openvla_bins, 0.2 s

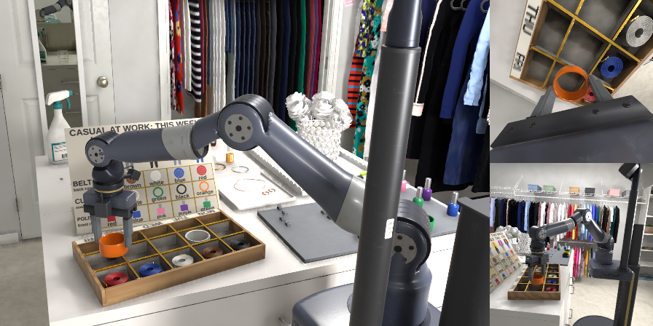R -310 180 1204, -2 94 34, 97 9 -21, 65. Base. Camera 1592, 3 -94 -34

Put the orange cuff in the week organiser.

115 135 126 128 128 128 127 128 128 128
